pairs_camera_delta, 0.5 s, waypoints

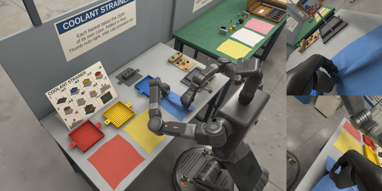R 303 86 1430, 0 66 75, -69 54 -48, 0, tips 15 41 122, 16 55 124, 7 45 63, -10 43 56, -22 41 51. L 161 0 1557, 0 66 75, -68 55 -48, 0, tips 15 -45 121, 24 -58 125, 6 -57 124, -10 -43 56, -22 -42 51. Base. Camera 1188, 0 -66 -75

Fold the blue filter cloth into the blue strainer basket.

R: position x=-4 y=-8 z=-16 thumb thumb_x=+8 thumb_y=+44 thumb_z=-32 index index_x=+11 index_y=-44 index_z=-34 middle middle_x=+0 middle_y=+0 middle_z=+0 ring ring_x=+0 ring_y=+0 ring_z=+0 little little_x=+0 little_y=+0 little_z=+1 | L: position x=-7 y=-15 z=-25 thumb thumb_x=+8 thumb_y=-42 thumb_z=-30 index index_x=-6 index_y=+26 index_z=-13 middle middle_x=-1 middle_y=+24 middle_z=-14 ring ring_x=+0 ring_y=+0 ring_z=+0 little little_x=+1 little_y=+1 little_z=+0 | base forward=+0 left=+0 turn_left=+0.0
